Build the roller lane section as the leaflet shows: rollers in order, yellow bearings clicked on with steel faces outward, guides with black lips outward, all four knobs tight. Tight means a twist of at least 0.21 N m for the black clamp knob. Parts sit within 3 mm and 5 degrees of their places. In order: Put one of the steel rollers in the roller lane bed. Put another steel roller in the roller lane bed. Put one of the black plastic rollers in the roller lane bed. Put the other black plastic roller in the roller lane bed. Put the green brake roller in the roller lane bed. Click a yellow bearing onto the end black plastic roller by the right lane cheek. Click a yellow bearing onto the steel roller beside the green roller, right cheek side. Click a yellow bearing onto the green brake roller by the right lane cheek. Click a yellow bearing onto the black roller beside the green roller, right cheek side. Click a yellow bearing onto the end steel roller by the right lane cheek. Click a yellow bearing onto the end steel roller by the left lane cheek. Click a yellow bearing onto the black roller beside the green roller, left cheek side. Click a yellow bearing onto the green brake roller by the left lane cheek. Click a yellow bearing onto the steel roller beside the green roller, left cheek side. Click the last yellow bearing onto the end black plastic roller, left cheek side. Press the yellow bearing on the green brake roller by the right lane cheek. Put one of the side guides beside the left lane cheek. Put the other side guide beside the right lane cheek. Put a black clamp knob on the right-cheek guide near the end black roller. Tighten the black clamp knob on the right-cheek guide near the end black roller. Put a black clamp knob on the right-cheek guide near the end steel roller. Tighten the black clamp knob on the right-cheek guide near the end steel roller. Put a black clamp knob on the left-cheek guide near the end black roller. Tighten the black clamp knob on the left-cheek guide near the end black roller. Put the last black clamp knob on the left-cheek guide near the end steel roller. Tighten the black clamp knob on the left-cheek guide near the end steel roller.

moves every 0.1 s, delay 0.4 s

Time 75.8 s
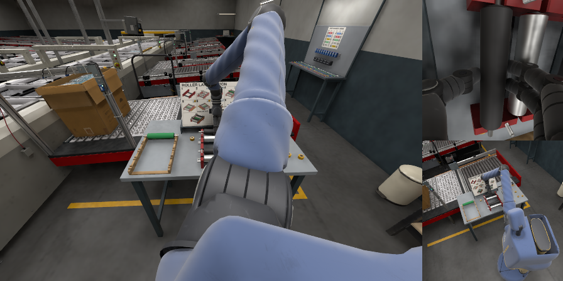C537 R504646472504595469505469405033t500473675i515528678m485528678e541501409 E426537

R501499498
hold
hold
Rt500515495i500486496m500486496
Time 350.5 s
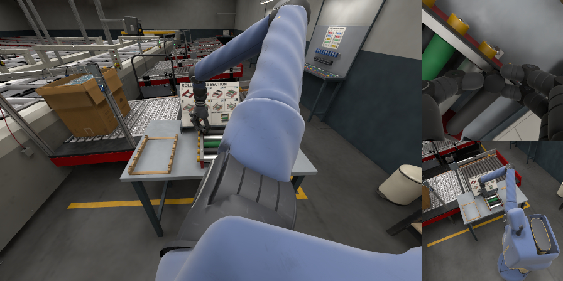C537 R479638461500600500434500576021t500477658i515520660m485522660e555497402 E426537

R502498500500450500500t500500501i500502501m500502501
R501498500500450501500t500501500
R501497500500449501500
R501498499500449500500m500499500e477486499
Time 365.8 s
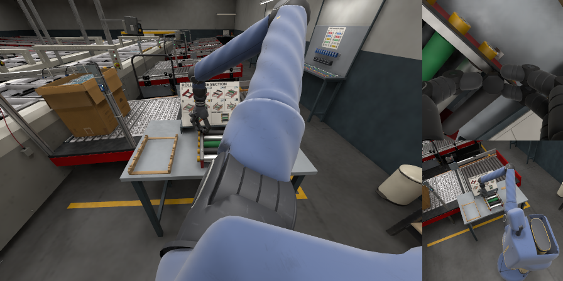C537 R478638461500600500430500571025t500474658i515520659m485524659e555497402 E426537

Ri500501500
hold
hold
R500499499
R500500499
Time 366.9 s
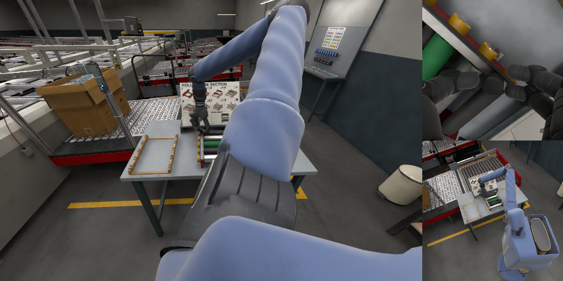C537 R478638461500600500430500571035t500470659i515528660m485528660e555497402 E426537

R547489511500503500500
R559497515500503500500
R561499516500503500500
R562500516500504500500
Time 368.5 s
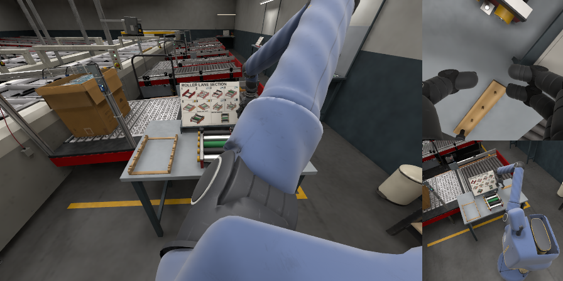C537 R554633483499600499443500582039t500469659i515530660m485530660e575489387 E426537

R560501516500504499500
R560503516500504499500
R558506516501504499500
R552516514501504499500
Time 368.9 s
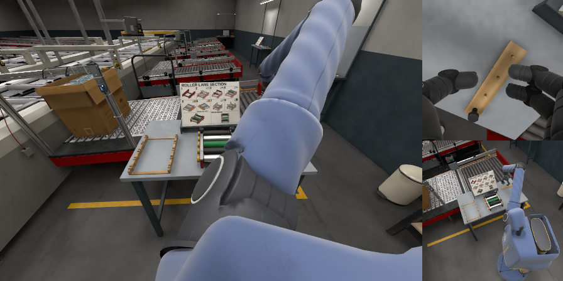C537 R583634491499600500449500586039t500469659i515530660m485530660e578494388 E426537

R545525511501503499500
R529527508501502499500
R513523504
R503512500501501498500
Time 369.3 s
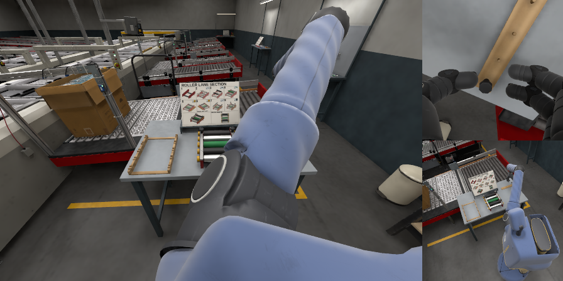C537 R609637499499600499454500589039t500469659i515530660m485530660e579504392 E426537

R499503498
hold
hold
hold
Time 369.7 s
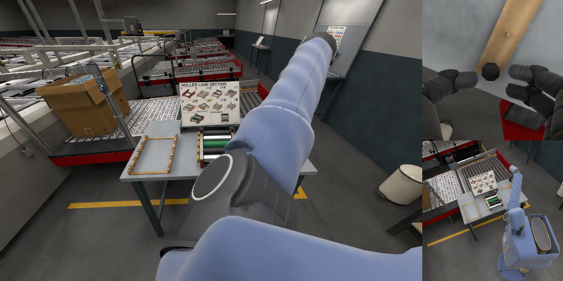C537 R620649502499600499457500590039t500469659i515530660m485530660e580519397 E426537

hold
R498499499
R498499499
R498499499
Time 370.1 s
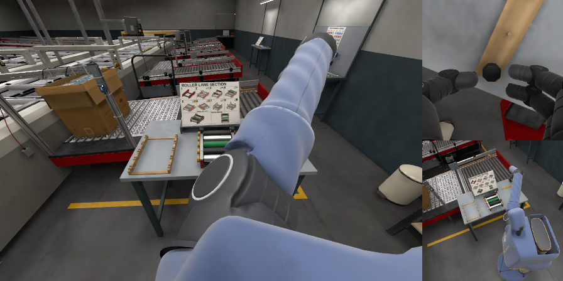C537 R620649502500600500457500590039t500469659i515530660m485530660e581519398 E426537

hold
hold
hold
R501505497500499500500t500501500i500499500m500498500
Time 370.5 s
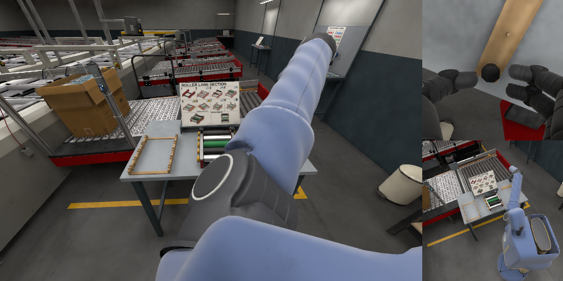C537 R620649502500600500457500590039t500469659i515530660m485530660e581519398 E426537

R502512495500498500500
R501515496500498500500
R501513497t500501500
R500507498
hold
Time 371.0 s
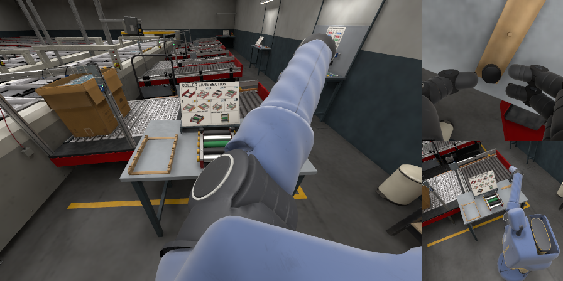C537 R621651502500600500456500590038t500469659i515530660m485530660e581520398 E426537

hold
Rt500504500i500496500m500496500
Rt500511500i500488500m500488500
Rt500511500i500488500
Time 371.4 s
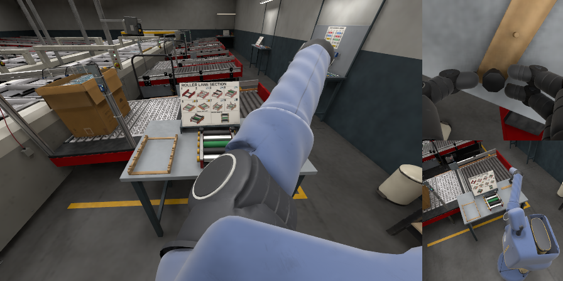C537 R621656501500600500455500589036t500470659i515529660m485528660e581523398 E426537

Rt500500499i500499499m500499499
Rt500504496i500497497m500497497
Rt500511492i500492494m500492494
Rt500516491i500488494m500488494
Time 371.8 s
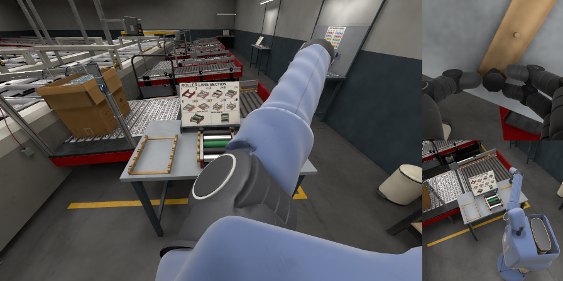C537 R621656501500600500455500589024t500476659i515523660m485522660e582523398 E426537

R499498499t500513493
Rt500514494i500486495m500487495
hold
Rt500514494m500487495
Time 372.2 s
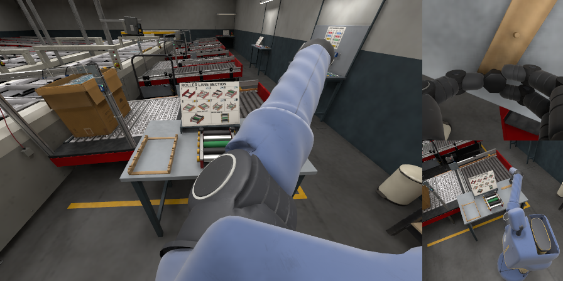C537 R621656501500600500455500589019t500479656i515521658m485520658e582523398 E426537

Rm500487494
hold
R499498498
R499497498
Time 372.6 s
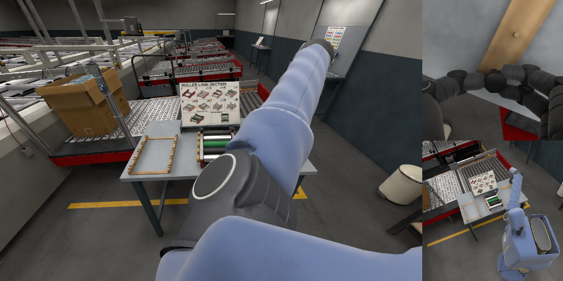C537 R621656501500600500455500589017t500480656i515520659m485519659e582523398 E426537

hold
R499498498
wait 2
R499486498500497500500
R496472496500492500500
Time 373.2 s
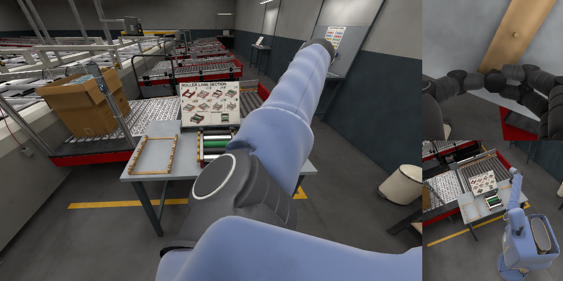C537 R621656501500600500455500589017t500480656i515520659m485519659e582523398 E426537

R485461489500479500500e496474493
R472458481500467500500e500467487
R462464475500460501500i500486493e498462485
R457477473499459501500
R454488472499458501500
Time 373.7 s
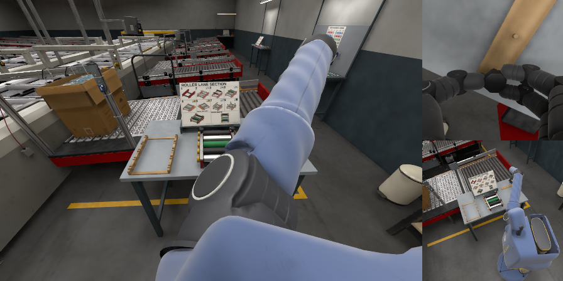C537 R620650500500600500450500587017t500480656i515520659m485519659e581518396 E426537

R454495473499458501500
R455497472499458501500
R457498473499459501500
R457497473499458501500
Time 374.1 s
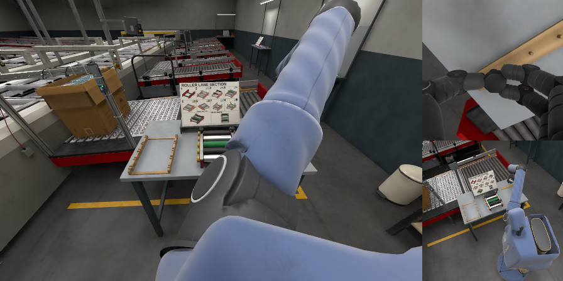C537 R606636492501600501412500548017t500480656i515520659m485519659e581498388 E426537

R458498473499458501500
R460497475500459502500
R459498475499459502500
R460497475499459501500e477487501
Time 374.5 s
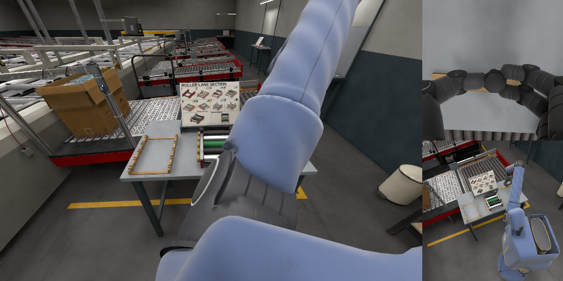C537 R587635480501600501401501487017t500480657i515520659m485519659e573482384 E426537

R460498475500458501500
R461497476500458501500
R462497476499459501500
R461497475499459501500
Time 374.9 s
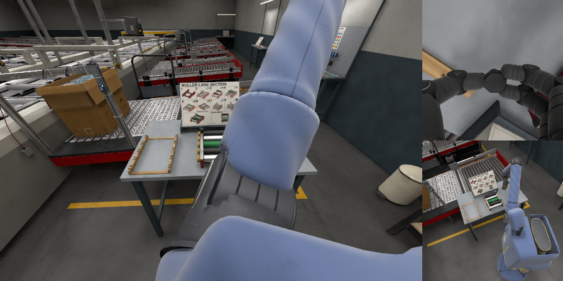C537 R572634471500600500422501437017t500480657i515520659m485519659e561471382 E426537

R461497475500459501500
R460497475500458501500
R461497476499459501500
R461498476499459501500
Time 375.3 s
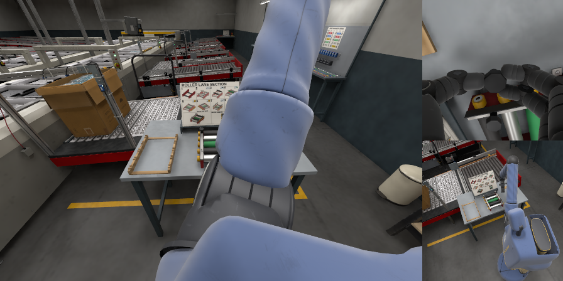C537 R552634459501600500481500402017t500480657i515520659m485519659e549463381 E426537

R460498475500459501500
R459497474500459501500
R459496473499458501500e465493499
R457496473499458501500
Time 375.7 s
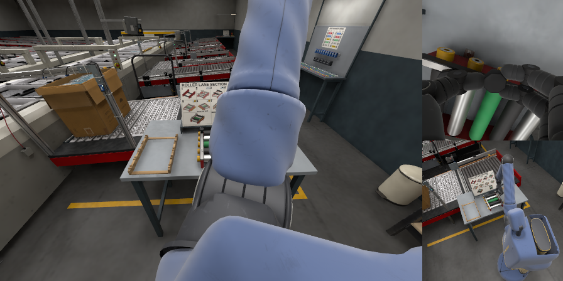C537 R535633449501600500542500409017t500480657i515520659m485519659e534456379 E426537

R456498473499459501500e492497498
R455499472500459501500e526502499
R454498471500459502500t500514494i500485492m500486493e544508502
R452497470499459501500e546516509
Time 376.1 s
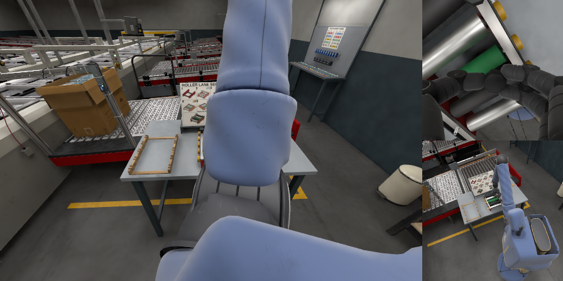C537 R518633438501600500587499451017t500480657i515520659m485519659e519451376 E426537

R452498470499461500500e542523516
R460501476499469500500e531525519
R473503483500479501500e519522518
R487502491500490501500e509514512
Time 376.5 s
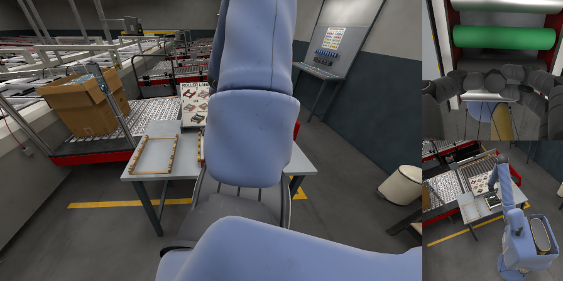C537 R499633426500600500599500511017t500480657i515520659m485519659e525450374 E426537

Re504508507
hold
hold
R500498499500500500500
